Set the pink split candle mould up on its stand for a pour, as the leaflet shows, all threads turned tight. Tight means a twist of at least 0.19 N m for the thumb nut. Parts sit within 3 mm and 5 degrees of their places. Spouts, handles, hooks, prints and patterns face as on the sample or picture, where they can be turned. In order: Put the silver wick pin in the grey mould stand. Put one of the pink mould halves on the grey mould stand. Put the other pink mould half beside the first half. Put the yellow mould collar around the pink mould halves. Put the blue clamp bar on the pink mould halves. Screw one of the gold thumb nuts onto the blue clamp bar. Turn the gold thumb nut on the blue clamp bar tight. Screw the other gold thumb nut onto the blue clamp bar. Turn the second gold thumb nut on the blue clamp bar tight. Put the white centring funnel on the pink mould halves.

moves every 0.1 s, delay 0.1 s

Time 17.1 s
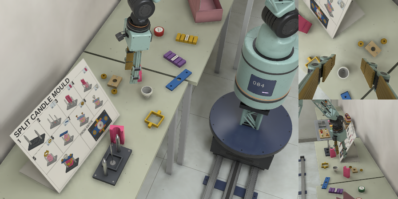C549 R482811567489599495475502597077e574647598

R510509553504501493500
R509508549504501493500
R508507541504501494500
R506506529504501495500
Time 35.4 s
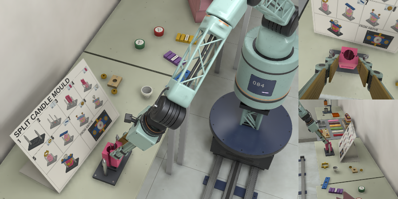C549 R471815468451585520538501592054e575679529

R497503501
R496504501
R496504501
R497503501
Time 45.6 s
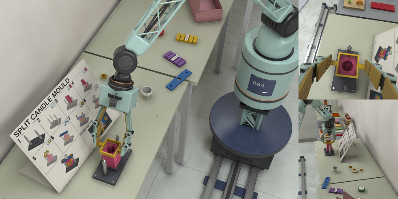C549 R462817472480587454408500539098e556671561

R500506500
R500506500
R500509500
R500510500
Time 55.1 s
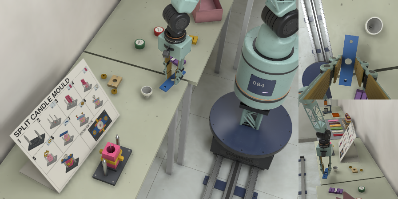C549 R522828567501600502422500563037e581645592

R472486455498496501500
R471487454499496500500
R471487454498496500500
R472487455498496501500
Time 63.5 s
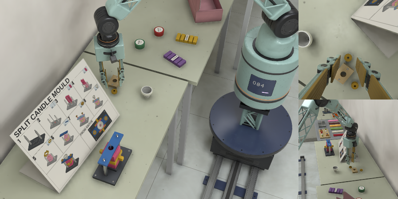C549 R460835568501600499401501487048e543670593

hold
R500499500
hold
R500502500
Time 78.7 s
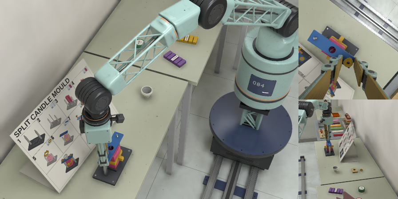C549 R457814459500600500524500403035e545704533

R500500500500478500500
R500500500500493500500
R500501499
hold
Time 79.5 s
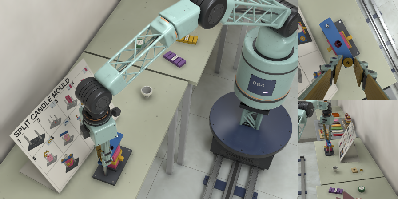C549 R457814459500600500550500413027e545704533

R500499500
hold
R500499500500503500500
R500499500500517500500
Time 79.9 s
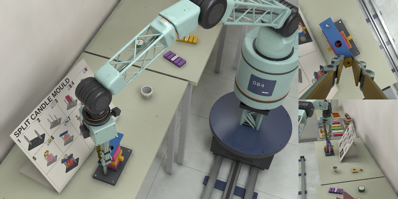C549 R457814459500600500549500413026e545704533

R500499500500532500500
R500499500500539500500
R500499500500539500500
R500499500500539500500
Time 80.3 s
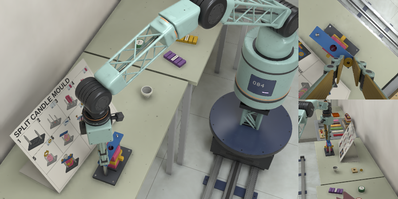C549 R457815459500600500496500400026e544704533

R500499500500540500500
R500499500500540500500
R500499500500540500500
R500499500501540500500
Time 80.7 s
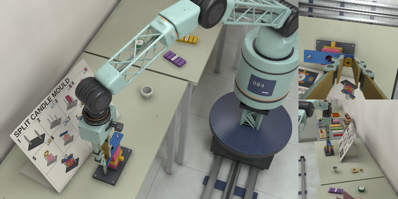C549 R457815459500600500440500420026e545704533

R500499500501539500500
R500499500500539500500
R500499501500540500500
R500499501500540500500
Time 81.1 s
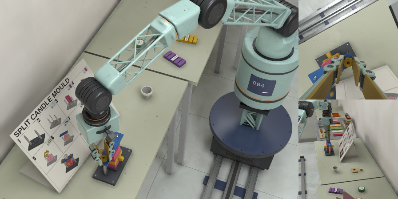C549 R456815458500600500405500469026e545704533

R501499501500539500500
R501500501501540500500
R501500501500540500500
R501500501500540500500
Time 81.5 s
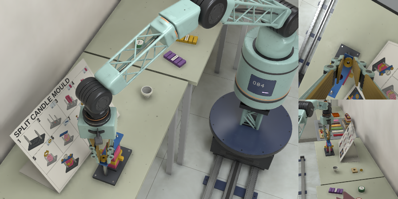C549 R456815459500600500404500529026e545704533

R501500501501539499500
R501500501501539499500
R501500501500540500500
R501500501500540500500
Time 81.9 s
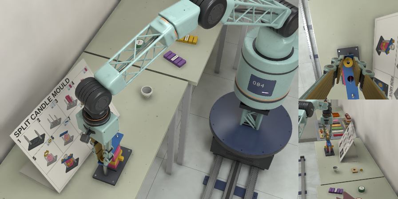C549 R456815459500600500438500578026e545704533

R501500500501539499500
R501500500500539499500
R501500500500540500500
R501500500501540500500
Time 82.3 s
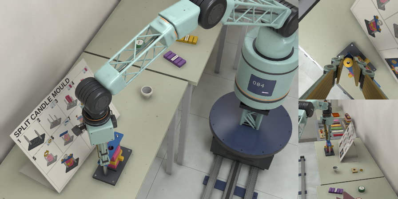C549 R456815459500600500485500599026e545704533

R501500500500540500500
R501500500500539500500
R501500500500539499500
R501500500500540499500
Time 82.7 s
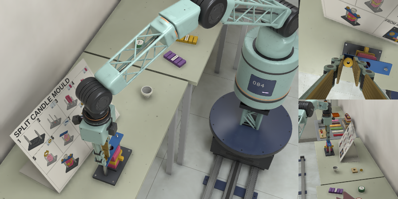C549 R456815459500600500544500590026e544704533

R501500500500540500500
R501500500500540500500
R501500500500539499500
R501500500500539499500
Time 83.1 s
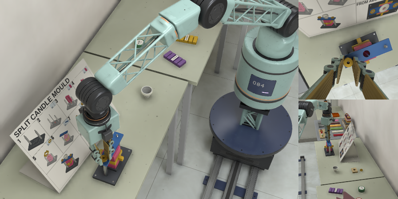C549 R456815459500600500588500548026e544704533

R501500499500540500500
R501500499500540500500
R501500499500539500500
R500500500500539500500
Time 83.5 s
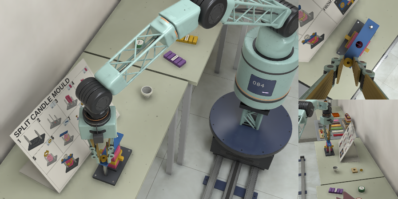C549 R456815459500600500599500489026e545704533

R500500500500540500500
R500500500500537500510
R501500499500523500509
hold
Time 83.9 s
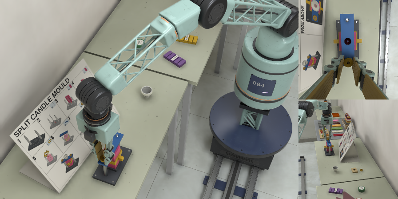C549 R457815459500600500577500437037e545704533

R500499500
hold
hold
hold
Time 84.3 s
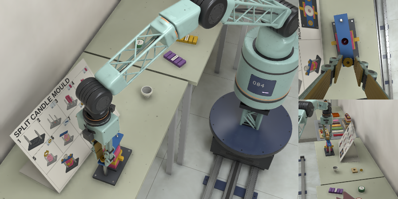C549 R457815459500600500577500437035e545704533

hold
hold
R500500500500483500500
R500500500500467500500
R500500500500461500500
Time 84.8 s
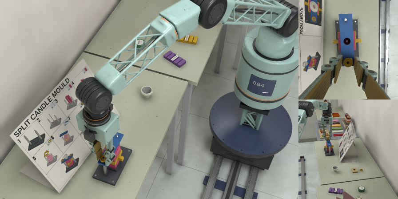C549 R457815459500600500590500457035e545704533

R500500500500460500500
R500500500500460500500
R500500500500460500500
R500500500500460499500
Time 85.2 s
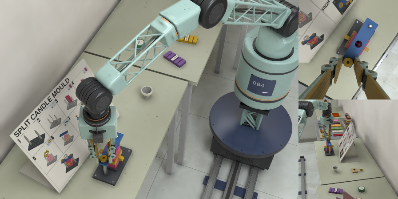C549 R457815459500600500597500525035e545704533

R500500500500461499500
R500501500500461500500
R500500500500460500500
R500500500500460500500
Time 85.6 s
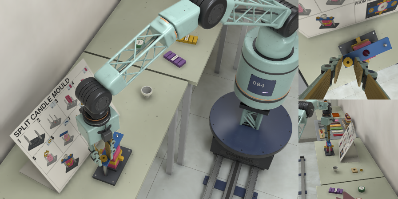C549 R457815459500600500571500570035e544705533

R500500500500461500500
R500499500500461500500
R500500500500461500500
R500501500500461500500
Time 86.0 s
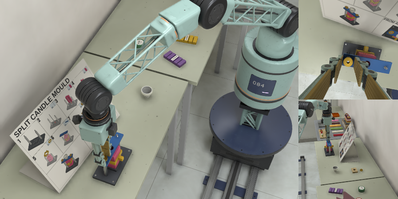C549 R457815459500600500511500599035e545704533

R500500500500460500500
R500499500500460500500
R500500500500461500500
R500500500500461500500
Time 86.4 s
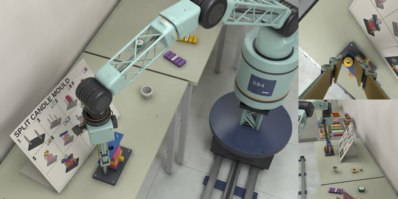C549 R457815459500600500453500588035e545704533

R500500500500460499500
R500500500500460499500
R500501500500461500500
R500500500499461500500
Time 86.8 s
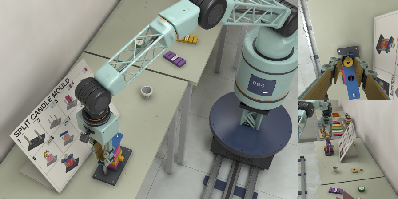C549 R457815459500600500414500552035e544705533

R500499500499460500500
R500500500500460500500
R500500499500461500500
R500500500500461500500
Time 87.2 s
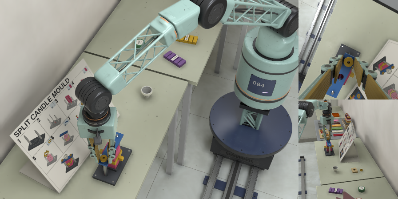C549 R457815459500600500400500494035e544705533

R500500501500460500500
R500500500500460500500
R500501500500461500500
R500500500500461500500
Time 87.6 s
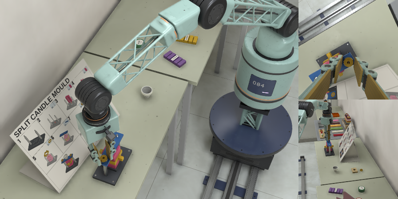C549 R457815459501600500422501438035e544705533

R500499500500460500500
R500500500499460500500
R500501500499461500500
R500500500500461500500
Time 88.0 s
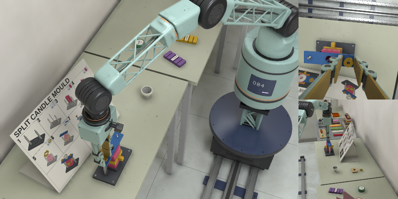C549 R457815459500600500478500402035e544704533

R500500499500461500500
R500500500500460500500
R500500500500460500500
R500500500500463500500
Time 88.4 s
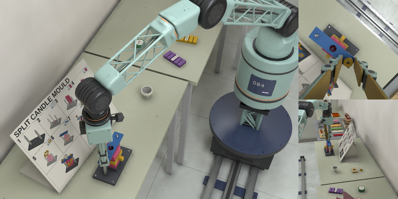C549 R457815459500600500531500405035e544705533

R500500500500478500500
R500500500500493500500
hold
R500500500
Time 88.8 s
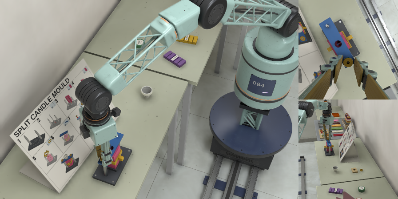C549 R457815459500600500549500413035e544705533

R500500500500500500479
hold
R500500500
hold
hold
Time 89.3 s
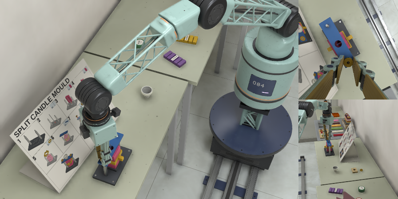C549 R456815459500600500550500413027e544705533

hold
R500500500500503500500
R500500500500517500500
R500500500500532500500
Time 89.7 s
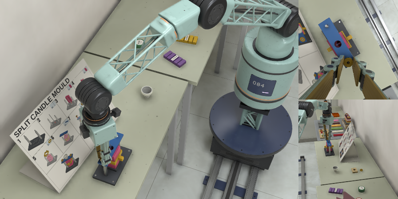C549 R456815459500600500533500406026e544705533

R500500500500539500500
R500500500500540500500
R501500500500539500500
R501500500500539500500
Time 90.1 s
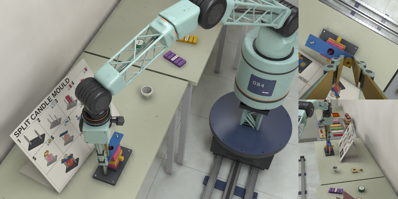C549 R456815459500600500474500403026e544704533

R500500500500540500500
R500500500500540500500
R500500500500539500500
R501500500501539500500
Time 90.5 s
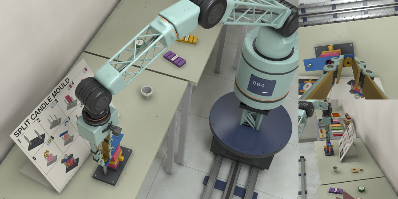C549 R456815459500600500428500430026e544704533

R501500500501540500500
R501500500500540500500
R500500500500539500500
R500500500501539500500
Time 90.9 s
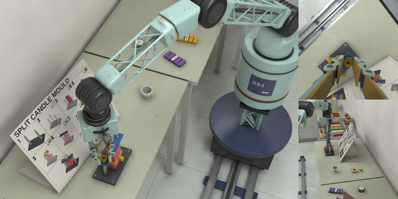C549 R456815459500600500400500491026e545704533

R501500500501540500500
R501500500500540500500
R501500500500540500500
R501500500500540500500
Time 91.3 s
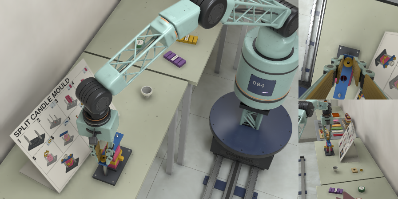C549 R456815459500600500413500550026e545704533

R501500500500539500500
R501500500500539500500
R501500500500540500500
R501500500500540500500
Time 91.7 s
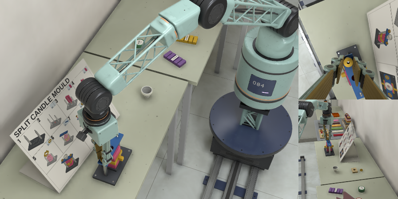C549 R456815459500600500457500590026e545704533

R501500500500540500500
R501500500500539500500
R501500500500539500500
R501500500500540500500
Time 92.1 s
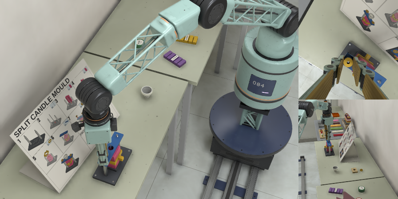C549 R456815459500600500508500600026e545704533

R501500500500540500500
R501500500500540500500
R501500500500540500500
R501500500500539500500
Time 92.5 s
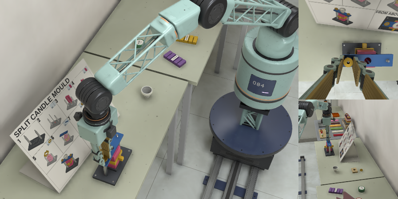C549 R456815459500600500570500572026e545704533

R501500500500539500500
R501500500500539500500
R501500500500540500500
R501500500500540500500
